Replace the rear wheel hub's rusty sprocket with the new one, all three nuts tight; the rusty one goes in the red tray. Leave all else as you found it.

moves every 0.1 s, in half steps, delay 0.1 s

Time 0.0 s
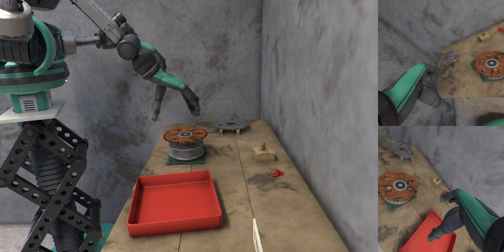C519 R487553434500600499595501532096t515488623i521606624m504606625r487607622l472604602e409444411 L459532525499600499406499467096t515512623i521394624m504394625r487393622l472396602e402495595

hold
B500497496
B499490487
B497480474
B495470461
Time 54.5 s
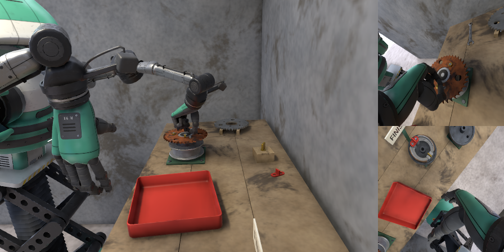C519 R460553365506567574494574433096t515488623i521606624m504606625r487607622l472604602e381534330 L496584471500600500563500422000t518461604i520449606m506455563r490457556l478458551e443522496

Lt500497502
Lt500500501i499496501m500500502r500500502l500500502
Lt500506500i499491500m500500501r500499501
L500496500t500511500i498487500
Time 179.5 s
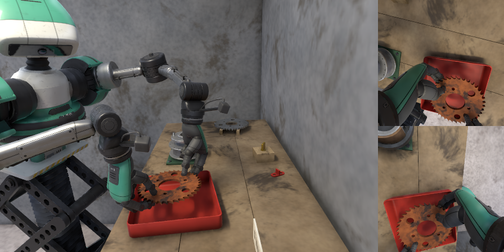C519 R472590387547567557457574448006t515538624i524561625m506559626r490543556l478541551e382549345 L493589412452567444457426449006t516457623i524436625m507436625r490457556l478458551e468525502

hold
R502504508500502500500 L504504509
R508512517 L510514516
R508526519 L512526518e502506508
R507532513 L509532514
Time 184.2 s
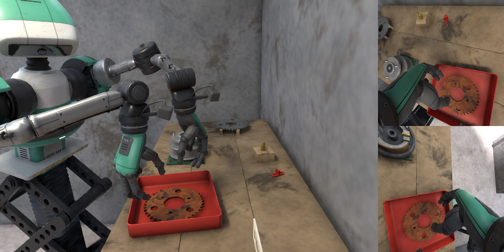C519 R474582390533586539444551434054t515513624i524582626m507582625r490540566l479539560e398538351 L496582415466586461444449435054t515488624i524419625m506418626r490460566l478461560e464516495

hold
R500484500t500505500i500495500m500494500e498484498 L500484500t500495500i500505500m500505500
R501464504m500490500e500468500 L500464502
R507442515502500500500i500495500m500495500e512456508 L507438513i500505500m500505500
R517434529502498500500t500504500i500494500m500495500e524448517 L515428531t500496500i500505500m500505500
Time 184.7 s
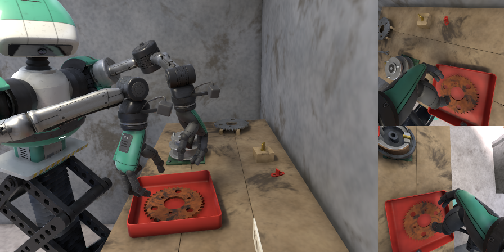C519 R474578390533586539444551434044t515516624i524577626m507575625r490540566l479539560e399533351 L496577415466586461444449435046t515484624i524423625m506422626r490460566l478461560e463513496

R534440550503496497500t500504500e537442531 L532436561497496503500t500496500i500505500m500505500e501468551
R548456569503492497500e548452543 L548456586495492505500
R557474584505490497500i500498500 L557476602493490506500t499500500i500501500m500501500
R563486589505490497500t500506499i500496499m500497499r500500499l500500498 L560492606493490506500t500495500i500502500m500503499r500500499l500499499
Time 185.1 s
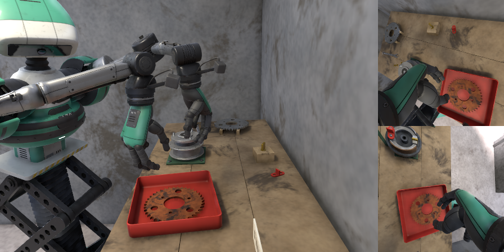C519 R480568399533585541447553434037t515520624i524572626m507572625r490540566l479539560e405525356 L502566426466585459447447434038t515480624i524428625m506427626r490460566l478461560e464509504

R565494590507492494500t500501500i500499500m500499500r500500501l500500499 L558498606495492503500t500499500i500500501m500501500r500500501l501500500
R565498592507492494500i500501500m500501500 L558500606495492503500t500498500i500501500m500502500r499500500e502508575
R563500593507490494500r500500501l500500501 L558498606495492503500i500499500m500499500r500500501e498506566
R563498593507490494500 L560498606495490505500e498512556
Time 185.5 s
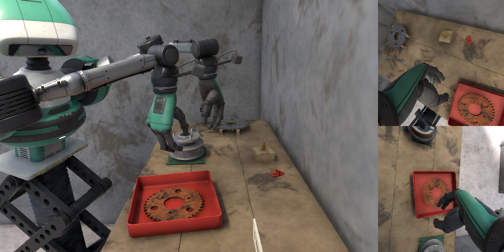C519 R493566417532582547452557433033t515522624i524571625m507571625r490540566l479539559e418524370 L514566447467582453452442434034t515478624i524429626m506429625r490460566l479461560e466510521

R563500591507492494500 L560500606495490505500e497516550
R562498587505492495500 L560498604495490503500e495512544
R555502580505492495500 L554500595495492503500
R548500569505492495500 L544498580497494503500
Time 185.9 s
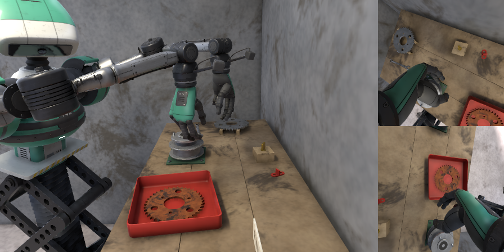C519 R508566438531579553459561432035t515522624i524572625m507572625r490540566l478539560e430523394 L528565471468578447460438433035t515478624i524428626m506428625r490460567l479461560e465513533

R536500551 L534498560498496500500
R524500536503498497500 L523498540498496500500
R512500518502498498500 L511498520
R505500505
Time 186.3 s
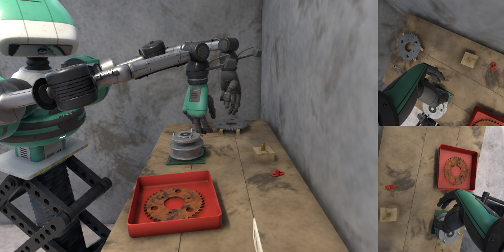C519 R514566448531577556462564433035t515522624i524572625m507572625r490540566l478539560e432523406 L534565482468576444463436433035t515478624i524428626m506428625r490460567l479461560e465515535

hold
hold
hold
B501503502
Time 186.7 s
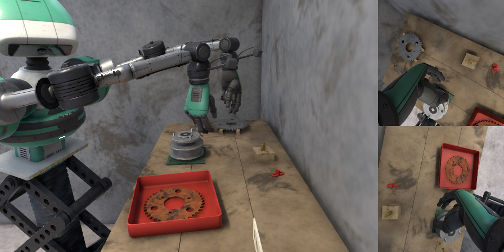C519 R515566448531577556463564433035t515522624i524572625m507572625r490540566l478539560e432523406 L534565483469577444463436433035t515478624i524428626m506428625r490460567l479461560e465515535

B503513509
B507527520
B510541531
L507506515 B513552539
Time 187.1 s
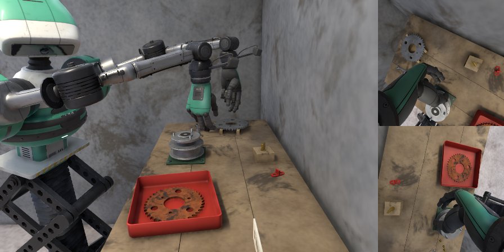C519 R518565458529576558466565432035t515522624i524572625m507572625r490540566l478539560e441523417 L537564493471577444465437431035t515478624i524428626m506428625r490460567l479461560e467515547

B514560544
B515562546
B514561545
B513555541
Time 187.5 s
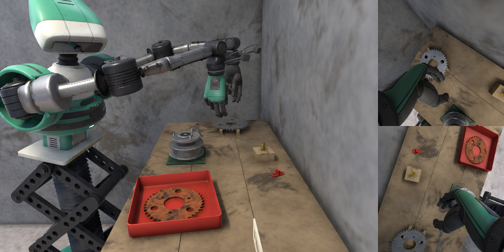C519 R533566500521577560474564427035t515522624i524572625m507572625r490540566l478539560e460524449 L547566537478577440474436428035t515478624i524428626m506428625r490460567l479461560e470515582

B511546535
B508534526
B505520515
hold
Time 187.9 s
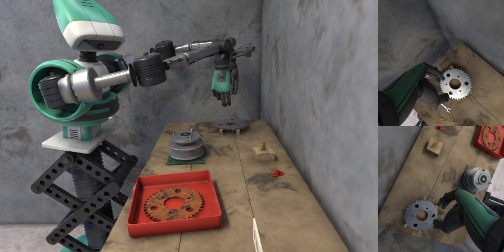C519 R539566532516577561481563425035t515522624i524572625m507572625r490540566l478539560e469523470 L549566570483576437481435426035t515478624i524428626m506428625r490460567l479461560e469515603

hold
hold
hold
hold
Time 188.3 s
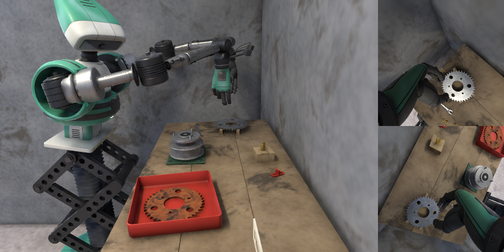C519 R538566530516577562481564426035t515522624i524572625m507572625r490540566l478539560e469523469 L549565568484577438481436426035t515478624i524428626m506428625r490460567l479461560e469515602

R499500506
hold
hold
hold
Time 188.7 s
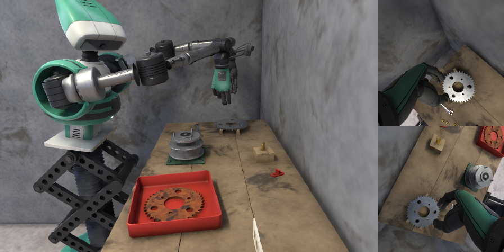C519 R538566532516577562481564425035t515522624i524572625m507572625r490540566l478539560e469523470 L549565570484577438481436426035t515478624i524428626m506428625r490460567l479461560e469515603

hold
R500512498 L500514502
R501530496 L498532502
R500554492 L500556502
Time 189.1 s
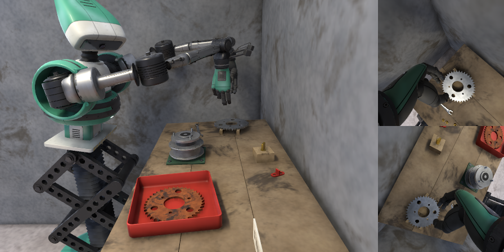C519 R538567531516577562481564425035t515522624i524572625m507572625r490540566l478539560e470525468 L549567570484577438481436426035t515478624i524428626m506428625r490460567l479461560e469517603

R500570492 L500572502
R498582492 L503584503
R499582494 L501582504
R499572494 L500572502e504524501
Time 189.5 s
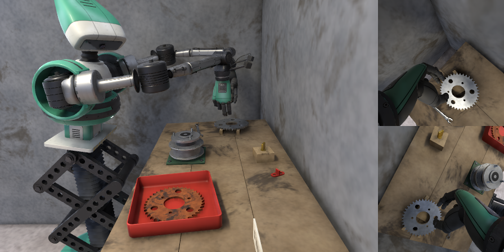C519 R538582530516577562481564425035t515522624i524572625m507572625r490540566l478539560e471532465 L549582570484577438481436426035t515478624i524428626m506428625r490460567l479461560e470523605

R499560496 L500560502e502518500
R500546498 L500546500e505516497
R500534500 L500536500e500516500
R498520500 L500518500e500508500
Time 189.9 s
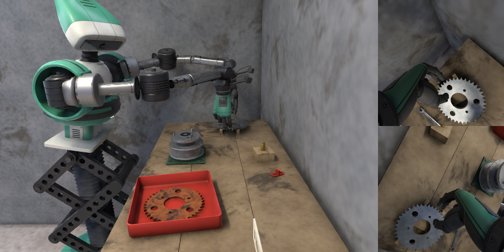C519 R538594529516577562481564426035t515522624i524572625m507572625r490540566l478539560e471537464 L549594570484577438481436426035t515478624i524428626m506428625r490460567l479461560e470527604

Le500502500
L500498500
hold
hold
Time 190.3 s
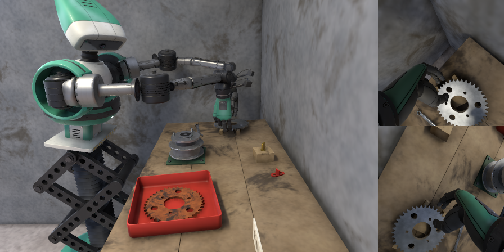C519 R538595529516577562481564425035t515522624i524572625m507572625r490540566l478539560e471538464 L549595570484577438481436426035t515478624i524428626m506428625r490460567l479461560e470527604

R500500500 L498500500
R500504502 L498504498
R500508502 L500508498
R500510502 L500512498
R500512502 L500512498
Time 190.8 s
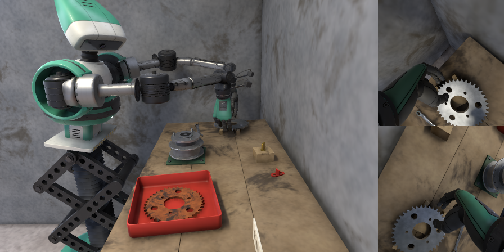C519 R538597529516577562481564425035t515522624i524572625m507572625r490540566l478539560e471538465 L549597570484577438481436426035t515478624i524428626m506428625r490460567l479461560e471528604

R500512502 L500510498
R500512502 L499510496
R500510502 L499510496
R501508506 L497510495
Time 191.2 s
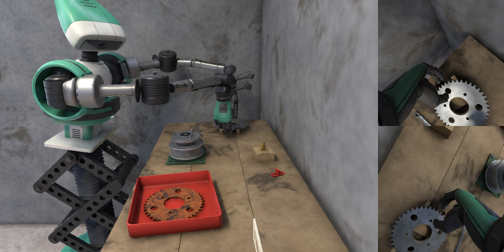C519 R538599530515577562481564425035t515522624i524572625m507572625r490540566l478539560e471540466 L549599570484577438481436426035t515478624i524428626m506428625r490460567l479461560e471529604

R502506508 L497508495
R502506510 L496508493
R502508510 L498508492
R502508508 L498506490
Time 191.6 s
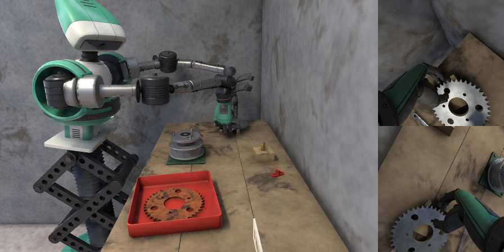C519 R539601532515577562481564425035t515522624i524572625m507572625r490540566l478539560e470540469 L549601568484577438481436426035t515478624i524428626m506428625r490460567l479461560e471530604

R502506508 L498504490
R502502510 L495502489
R503500512 L495500489
R503500514 L495500489
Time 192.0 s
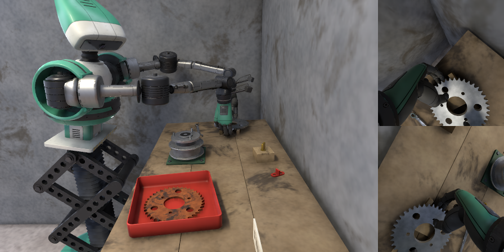C519 R539602533515577562481564425035t515522624i524572625m507572625r490540566l478539560e470541472 L548602566484577438481436426035t515478624i524428626m506428625r490460567l479461560e471530604

R503500514 L497500488
R502500510 L498500490
hold
Rm499500501
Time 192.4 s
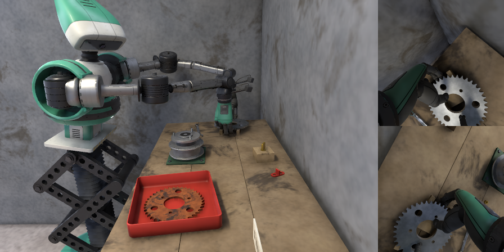C519 R540602536515577562481564425035t515522624i524572625m507572625r490540566l478539560e469541476 L548602564484577438481436426035t515478624i524428626m506428625r490460567l479461560e471530603

hold
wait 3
R500500502
Rm501501500
hold
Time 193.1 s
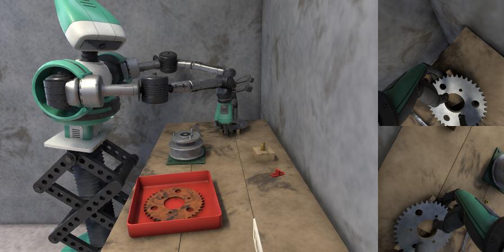C519 R540602536516577562481564425035t515522624i524572625m506571626r490540566l478539560e469541476 L548602564484577438481436426035t515478624i524428626m506428625r490460567l479461560e471530603

hold
R500498500t500505500i500495500m500494500 L500496500t500495500i500506500m500504500
R500496500
Ri500495500m500494500 L500494500i500506500m500504500
Rt500504500i500494500m500494500 Lt500496500i500500499m500505500
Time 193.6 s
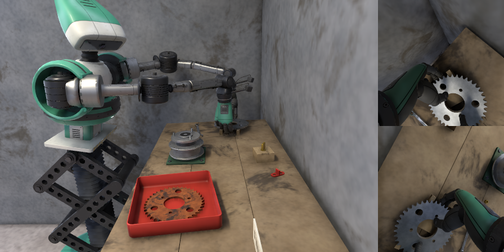C519 R540602536516577562481564425025t515526624i524568626m506566626r490540566l478539560e469541476 L548602565484577438481436426027t515474624i524431626m506432625r490460567l479461560e471530603

Rt500504500i500499500m500494500 Lt500496500
Rt500504500m500494499 Lm500505500
Rt500504500m500494499 Lt500496500m500499500
R498496500t499504500m500499499 Li499500500
Rt499504500 L498496498t500497500
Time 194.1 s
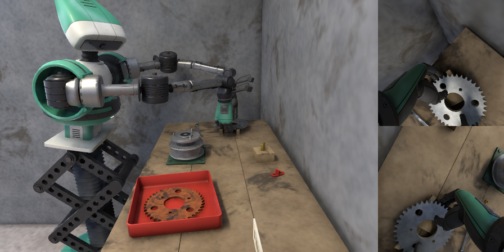C519 R540602536516577562481564425017t515532624i524567626m507560626r490540566l478539560e469541476 L548601564484577438481436426022t515468624i524429625m506433626r490460567l479461560e471529603

Rt500504500 Lt500496500
Rt500504500 L498496500i500501500
R500494500t500505500 L498494500t500497500i500501500
R500486500t500502499i499496499m500497499r500500499 L498486500t500497500
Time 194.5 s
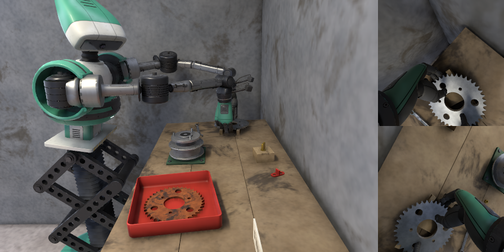C519 R540601536516577562481564426014t515535625i524568626m507562626r490540566l478539560e469540476 L548601564484577438481436426020t515464624i524427626m506432626r490460567l479461560e471529603

R498478500t501506498i499494499m499494498r500500497l501501498 L500480500t500497500i500501500
R496474499t501509496i499491498m499492497 L500474500t499497500
R498476498i499493498r500500497l501500497 L498476500t499497500
R500482498r500500497l501500497 Lt500497500
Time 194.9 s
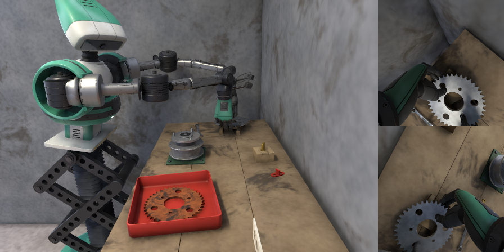C519 R540598536516577562481564426011t515537624i524566625m506561626r490540564l479540558e469539475 L548598564484577438481436426017t515461624i524426626m506431626r490460567l479461560e471528604

Rr500500497 L498492500t500496500
Rt501507498m500493497r500500497l500500498 Lt500500499i500503499m500503499
R498498498r500500497l500500498 Lt501496498i499506499m500505498r500500498l500499499
Lt501492497i499508499m500507498r500500497l500500497
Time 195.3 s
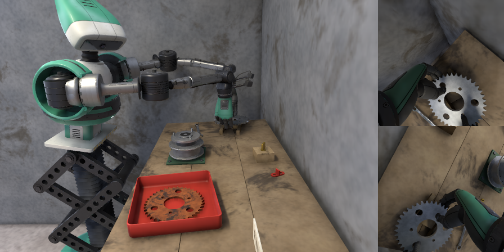C519 R540597536516577562481564426009t515538623i523565625m506561626r490540560l479540554e469538475 L548597564484576438481436426015t515459624i524427625m506432626r490460566l479461560e471528604

R498496498498500500500r500501497l500501498 Lt501491497m500507498
Lr500500497l501500497
Lr500500497l501499497
Rr500501499l500501499 Lr500500497
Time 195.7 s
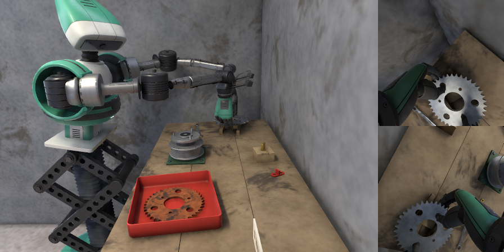C519 R540597536515577562481564425010t515538623i523565625m506561626r490541557l479540552e469538475 L548597564484576437481435426011t515456623i524428626m507433626r490460562l479461556e471528604

Lr500500497l500500498
Lm499506497r500500497l500500498
R496496499t500506498m500492496r499501499l500501499 L498494500
L498492500r500499497l500499498
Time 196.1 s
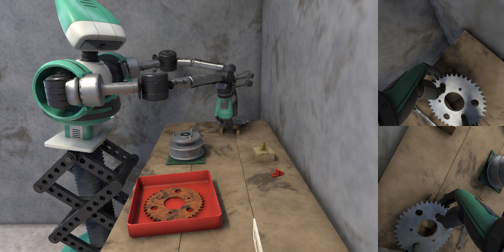C519 R540597536515577562481564425010t515538623i523565625m507561626r490542557l478542551e469538475 L548597564484576437481435426011t515456623i524428626m506433626r490460559l479460553e471528604

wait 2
Lm500506498r499499499l500499499
hold
R496490499 L498490500
R496476499 L498476500r500498499e500484498
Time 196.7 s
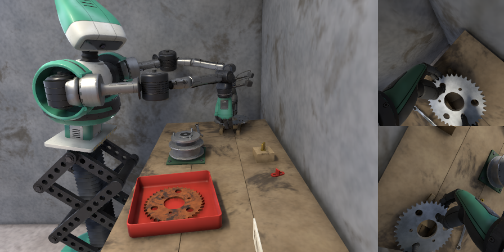C519 R540596536516577562481564426010t515538623i523565625m507561626r490542556l478542551e469538475 L548596564484576437481435426010t515456623i524428626m506433626r490458556l478459551e471527604

R498456498 L498456500e498474498
R498438498 L498438498
R496422499 L498420500
R496408501 L498406500
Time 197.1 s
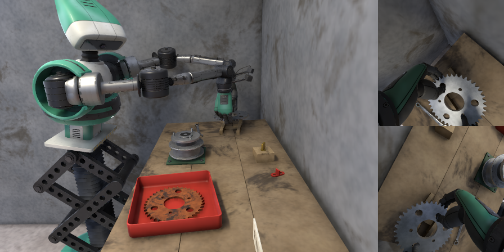C519 R540588536516577562481564426010t515538623i523565625m507561626r490542556l478542551e469533474 L548587564484576437481435426010t515456623i523428626m506433626r490457556l478459551e470522604

R498408500 L496406501
R496416501 L496414501
R496434499 L498432500
R498450498 L500450498e500478490
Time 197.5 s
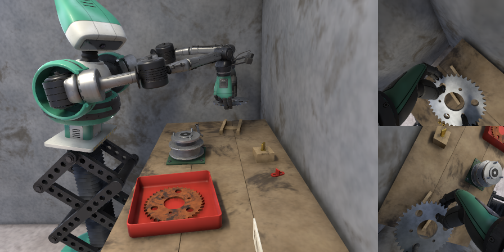C519 R540572536516577562481564426010t515538623i523565625m507561626r490542556l478542551e468526477 L548572565484576437481435426010t515456623i523429626m506433626r490457556l478459551e469518604

R498470498 L500470498e498484492
L498484498e499490496
hold
hold
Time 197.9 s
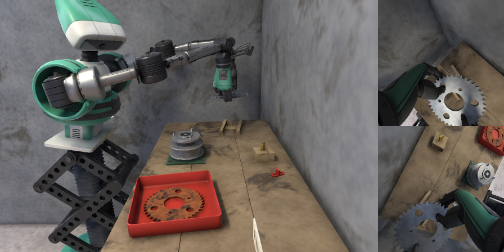C519 R540565536516577562481564426010t515538623i523565625m507561626r490542556l478542551e467523479 L548565564484576437481435426010t515455623i523429626m506433626r490457556l478459551e469515602

Rt501505498i500495499m499491495r500501500
hold
B498496502
B495488504
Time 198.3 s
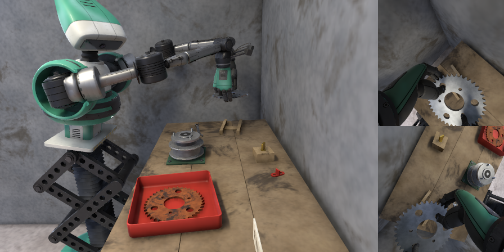C519 R540566536516577562481564426010t515538623i524565625m507560625r490543556l478542551e467523478 L548565564484576437481435426010t515455623i523429626m506433626r490457556l478459551e469515602

B492478507
B489469510
R494492491 B486461513
B483454516
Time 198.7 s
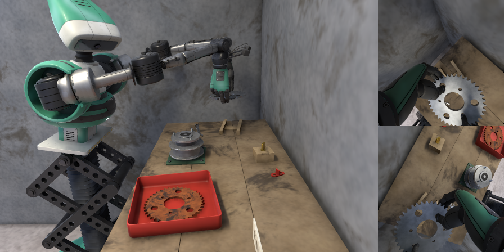C519 R535566529514577562483564425010t515537623i524565625m507560625r490543556l478542551e463523470 L541565558485576437483435426010t515455623i523429626m506433626r490457556l478459551e461515593

B482448517
B480444519
B479441520
Lt501496498i499506498 B479440520
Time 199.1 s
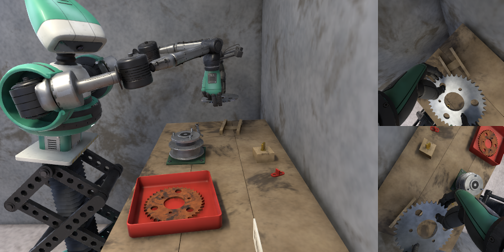C519 R524566515511577563487564424010t515538623i524565625m507560625r490543556l478542551e456523452 L529565544489576436487435425010t515455623i523428626m506433626r490457556l478459551e447515575

B479440520
B480442519
B481446519
B483451517
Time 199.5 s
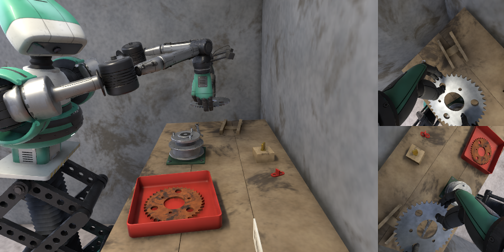C519 R514565499507577564491564424010t515538623i524565625m507560625r490543556l478542551e449523433 L517565528492576436491435424010t515456622i523429625m506433626r490457556l478459551e434515556

B484457515
B486464512
B489472509
B493481506
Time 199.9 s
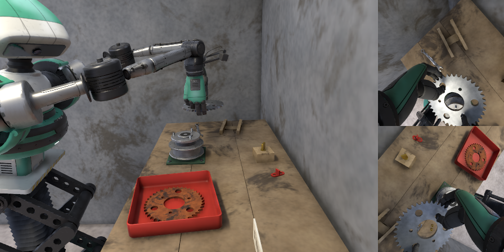C519 R507565489505577564494564424010t515538623i524565625m507560625r490543556l478542551e445523420 L510565518495576436494435424010t515456622i523429625m506433626r490457556l478459551e426515543

B497490503
hold
hold
hold
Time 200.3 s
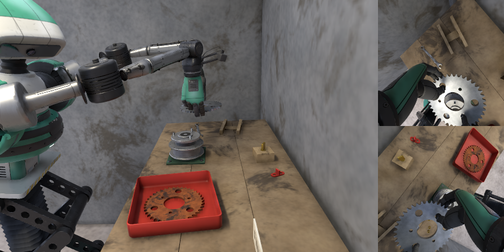C519 R507566488504577564494564423010t515538623i524565625m507560625r490543556l478542551e445523418 L509565517495576435494435424010t515456622i523429625m506433626r490457556l478459551e425515540

hold
hold
hold
hold
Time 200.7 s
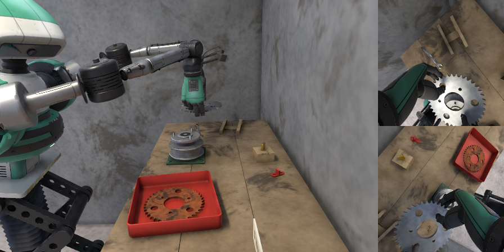C519 R507565487505577564494564423010t515538623i524565625m507560625r490543556l478542551e445523418 L509565517495576435494435424010t515456622i523429625m506433626r490457556l478459551e425515540

hold
R498498490498494500500 L492496492500494500500
R495498479498488500500 L482496482500488500500
R490496465498480500500 L464496467502480500500
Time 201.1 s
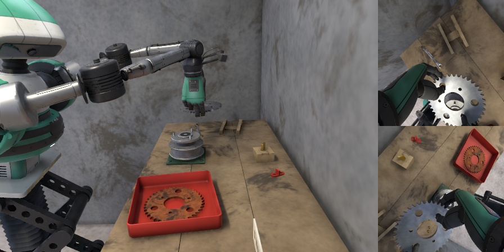C519 R507566486502577564497564423010t515537623i524565625m507560625r490543556l478542551e446523416 L508565515497576435497435424009t515456622i523429625m506433626r490457556l478459551e424515542

R486496456500472500500 L450496458502472500500
R481496449500464500500e524494421 L437496446502464500500
R477496444498458500500e518490422 L429498438502460502500
R477496442498456500500e512492426 L426498432500458502500e466484524
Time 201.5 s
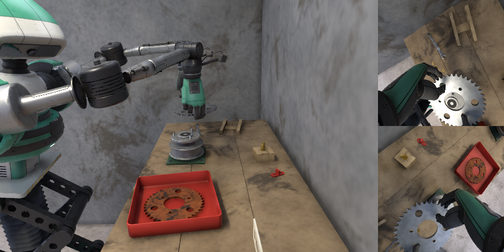C519 R503566476487577563515564425010t515537623i524565625m507560625r490543556l478542551e451522400 L497565505513576437515435425010t515456622i523429625m506433626r490457556l478459551e416513549

R480500445498458500500e508500435 L428500434500458502500e473484518
R485516458498466500500e503508448 L444518449500468502500e486492511
R488538474498478500500 L462540467502478502500e495502505
R495550489498490500500 L482552485t499495499i500504500m500506497
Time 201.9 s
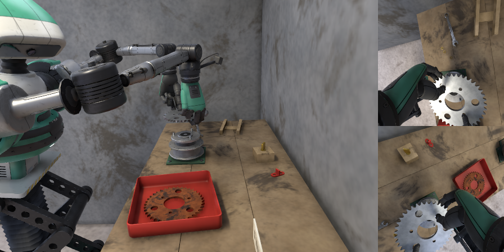C519 R499568468473577558532564430010t515537623i524565625m507560625r490543556l478542551e452523391 L487567495526576441531435430010t516456623i523429625m506434626r490457556l478459551e412511551

R499550496 L495550497500496502500
R500540498 L500542502
R498530498 L498532500
R500514498 L496516501
